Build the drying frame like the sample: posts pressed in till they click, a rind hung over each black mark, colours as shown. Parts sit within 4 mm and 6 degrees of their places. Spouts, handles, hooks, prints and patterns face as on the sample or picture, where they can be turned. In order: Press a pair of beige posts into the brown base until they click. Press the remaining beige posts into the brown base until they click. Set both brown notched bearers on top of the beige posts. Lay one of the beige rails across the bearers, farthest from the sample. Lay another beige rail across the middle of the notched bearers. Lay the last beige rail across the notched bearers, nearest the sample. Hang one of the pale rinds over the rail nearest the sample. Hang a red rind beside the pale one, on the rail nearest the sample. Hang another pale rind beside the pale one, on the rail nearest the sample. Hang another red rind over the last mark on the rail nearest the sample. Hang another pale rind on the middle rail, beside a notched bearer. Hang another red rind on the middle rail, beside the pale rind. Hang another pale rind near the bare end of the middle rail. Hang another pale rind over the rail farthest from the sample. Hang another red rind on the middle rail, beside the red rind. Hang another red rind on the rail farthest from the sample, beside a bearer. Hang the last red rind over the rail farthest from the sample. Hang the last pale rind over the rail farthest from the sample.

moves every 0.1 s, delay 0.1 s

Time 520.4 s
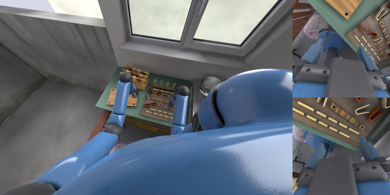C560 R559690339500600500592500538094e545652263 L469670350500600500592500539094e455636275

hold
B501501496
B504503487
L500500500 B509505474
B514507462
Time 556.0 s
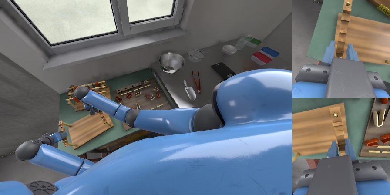C560 R412670323499600499582501557022e485625292 L363668277476589538583499556034e442652226

R525495501500483507500 L500448504517502503500
R531501501501482506500 L500446504517502503500
R536507502501482505500 L500454503515501503500
R539511502501482505500 L500465502512501502500
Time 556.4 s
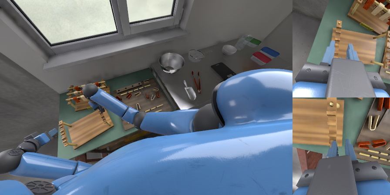C560 R422667323490599499566508575022e496634291 L363646278473577558585491552034e437652227

R544515502501482505500 L500481502
R547518502501482504500 L499493501502500500500
R549519502502482503500
R550519501502482503500
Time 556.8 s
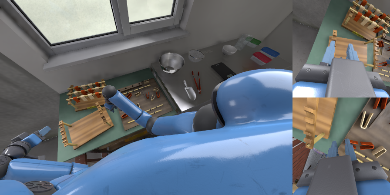C560 R441673324483598496542511590022e514644286 L363636279472570566585486550034e434652227

R551519501502482503500
R551518501502482503500
R551517501502482503500
R551516500503482503500
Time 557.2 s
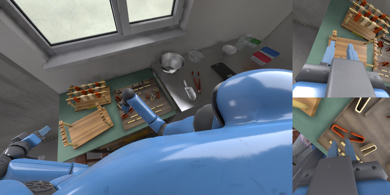C560 R464681325479598494515509598022e532651278 L362636279472570566585486550034e434652227

R550515500503482503500
R550513500503481503500
R549511500503481503500
R547510500503482503500
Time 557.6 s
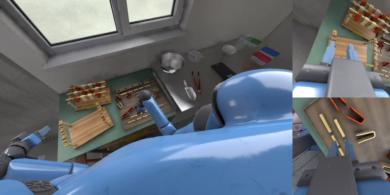C560 R486687325475597492487505599022e545652267 L362636279472570566585486550034e434652227

R540508500502485503500
R530505500502488503500
R516502501
hold
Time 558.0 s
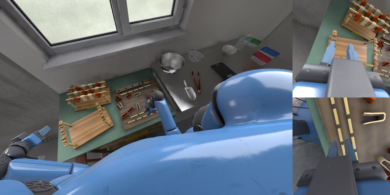C560 R503691325472595489465500593022e548652259 L362636279472570566585486550034e434652227

R500500500500500499500
hold
R500502500
R500513500
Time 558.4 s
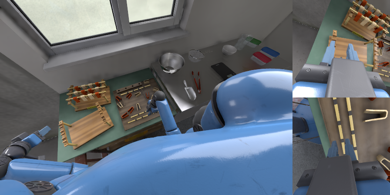C560 R505691325472595489463500593022e548652258 L362636279472570566585486550034e434652227

R500524500
R500527500
R500524500
R500514500
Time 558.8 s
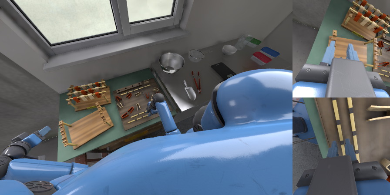C560 R505700325472595489463500593022e548652257 L362636279472570566585486550034e434652227

hold
hold
R500499500500499500478
hold
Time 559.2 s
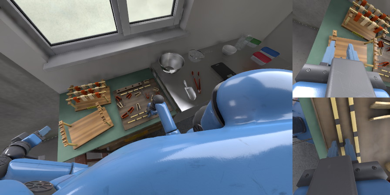C560 R505703325472595489463500593022e549652257 L362636279472570566585486550034e434652227

R500500500500500500500
hold
hold
hold
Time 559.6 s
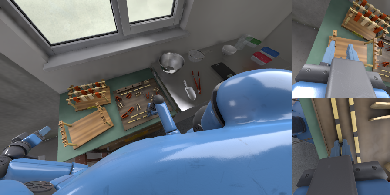C560 R505703325472595489463500593009e549652257 L362636279472570566585486550034e434652227

R500497500
R500484500
R497470499
R481469493500498500500
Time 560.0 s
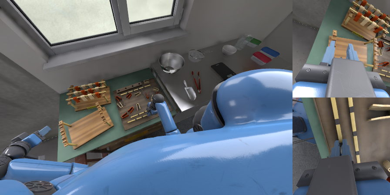C560 R505698325472595489463500593008e549652257 L362636279472570566585486550034e434652227

R463474486500496501500
R454478482500496502500
R452480480500497502500
R451480480500497501500
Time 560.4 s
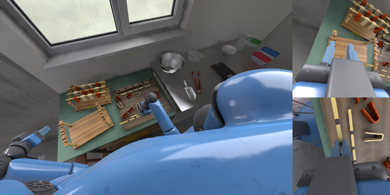C560 R489687319472595488459499591008e548652261 L362636279472570566585486550034e434652227

R451480480500497501500
R452481480500498502500
R452482480499498502500
R451481481499497501500
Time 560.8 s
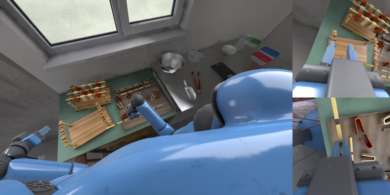C560 R468679310471595488455498589008e543652268 L362636279472570566585486550034e434652227

R451481482500497501500
R451482483500498501500
R450482483500498501500
R450483484500497500500
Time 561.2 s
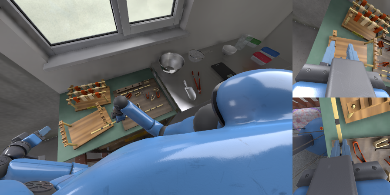C560 R446671302471595487452498588008e529650275 L362636279472570566585486550034e434652227

R450485485500497500500
R449487487500498500500
R448490489499497500500
R447494492499497499500
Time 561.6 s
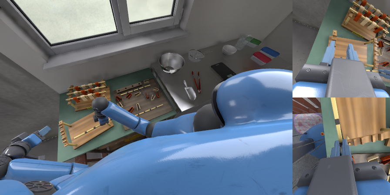C560 R424665296473595485448498586008e510644279 L362636279472570566585486550034e434652227

R448499495500497499500
R455503498500498499500
R467506500500499500500
R483504501 L501500500
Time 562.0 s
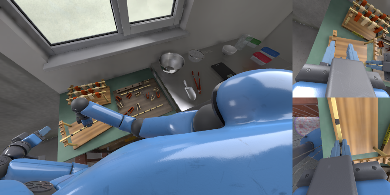C560 R403665293476596483445500583008e492633282 L363636279472570566585486550034e434652227

hold
R501500501500500500500
hold
hold
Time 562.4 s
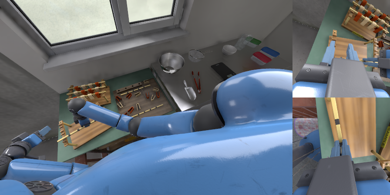C560 R400665294475596484445500583008e488631282 L362636279472570566585486550034e434652227

R500507500
R500512501
R500513501
R500511500
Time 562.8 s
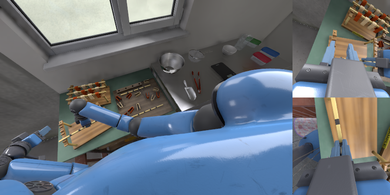C560 R400669294476596484445500583008e489631282 L363636279472570566585486550034e434652227

R501507500
hold
hold
hold
R500500500500500499513
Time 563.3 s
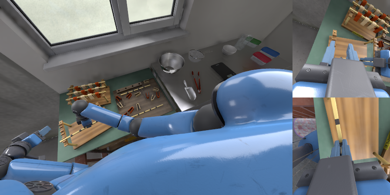C560 R400671294475595483445500583008e490632282 L363636279472570566585486550034e434652227

hold
hold
R501500500501500500500
hold
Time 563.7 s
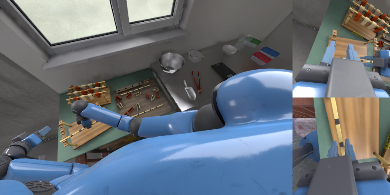C560 R400671294475595483444501583021e490632282 L363636279472570566585486550034e434652227

hold
R501494501
R504483502
R516480505501501500500
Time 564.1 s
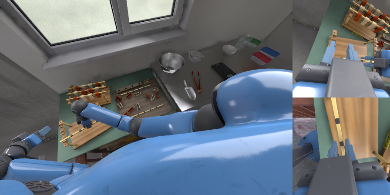C560 R401669294475595484444500583021e490632282 L363636279472570566585486550034e434652227

R533487511502502501500
R545495516501503501500
R550501517501503501500
R550505517501503501500
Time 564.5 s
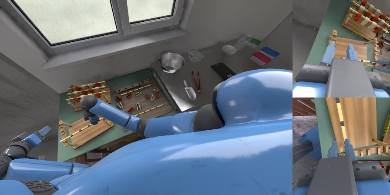C560 R415664300473595486447497585021e499638282 L363636279472570566585486550034e434652227

R549508518
R548510518500502500500
R548511518500503500500
R548512518
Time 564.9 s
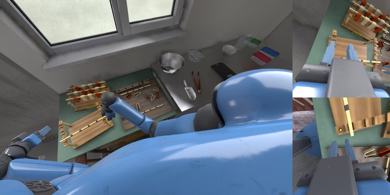C560 R437668307471595488451496587021e515646281 L363636279472570566585486550034e434652227

R547514518500502500500
R546515519500502500500
R546516519499502500500
R545517518499503499500
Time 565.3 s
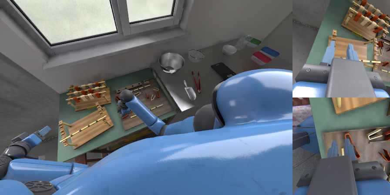C560 R457674316470595489453496588021e530650277 L362636279472570566585486550034e434652227

R544518518
R544519519500502499500
R545519520500503499500
R545519519499503498500
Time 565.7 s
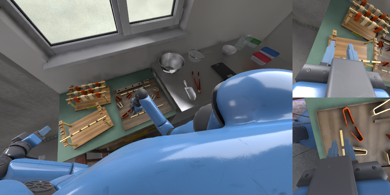C560 R477682324470595489457497590021e540652272 L363636279472570566585486550034e434652227

R545519519499502498500
R540517518499502498500
R533513514500502498500
R522508509500501498500
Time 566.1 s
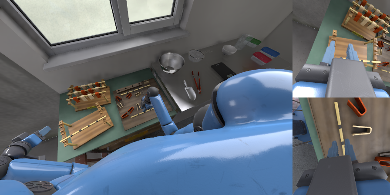C560 R495690332472595488460500592021e544652268 L363636279472570566585486550034e434652227

R509503504
hold
hold
R500512501
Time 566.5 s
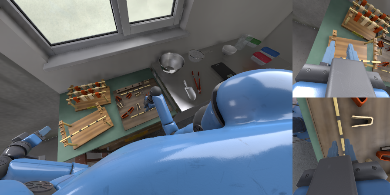C560 R499691333473595488460500592021e544652268 L363636279472570566585486550034e434652227

R501525501
R501528500
R501523500
R501514500
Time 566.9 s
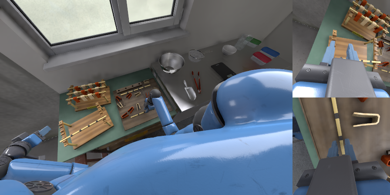C560 R500701334473595488460501592021e545652267 L363636279472570566585486550034e434652227

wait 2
R500499500500500500479
hold
R500500500
hold
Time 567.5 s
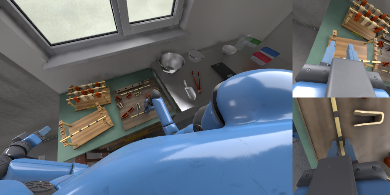C560 R500703334473595488460500592021e545652267 L363636279472570566585486550034e434652227

hold
hold
R500497500
R500484500
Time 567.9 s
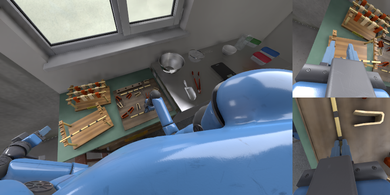C560 R500703334473595488460500592008e545652267 L363636279472570566585486550034e434652227

R497470501501500500500
R482466507503498499500
R465469513505497498500
R456474518505497499500
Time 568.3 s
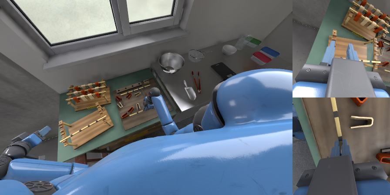C560 R496693335474596490459498591008e543652269 L362636279472570566585486550034e434652227

R453478520505497500500
R453477518504497501500
R453474514503498502500
R453472508502498503500
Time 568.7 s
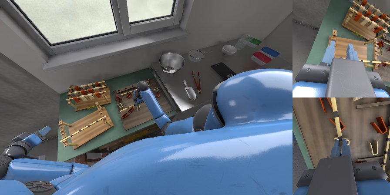C560 R477682343475597496455492589008e534650282 L363636279472570566585486550034e434652227

R453471503501498503500
R453472497500498502500
R452473492499498502500
R452476486499498502500
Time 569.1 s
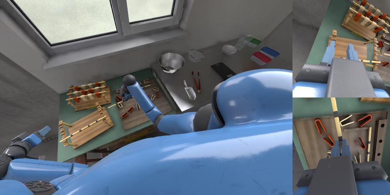C560 R456670345472596497453489588008e521645292 L363636279472570566585486550034e434652227

R452479482499498502500
R453483478498498501500
R453486475498498501500
R453491472498498501500
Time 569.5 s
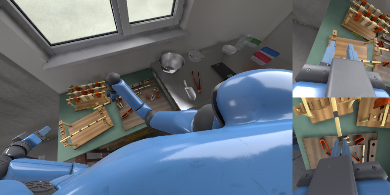C560 R434661337471595494450490586008e508639296 L363636279472570566585486550034e434652227

R454495470498498500500
R456499469498498500500
R456502468498499500500
R457505467497499499500
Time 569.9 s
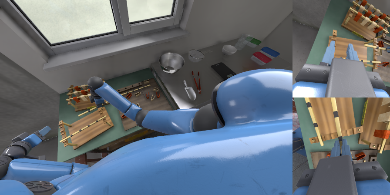C560 R414658324471595490448493585008e496632294 L363636279472570566585486550034e434652227

R458508466497498499500
R459511466498498499500
R460512467498499499500
R467511472499499499500
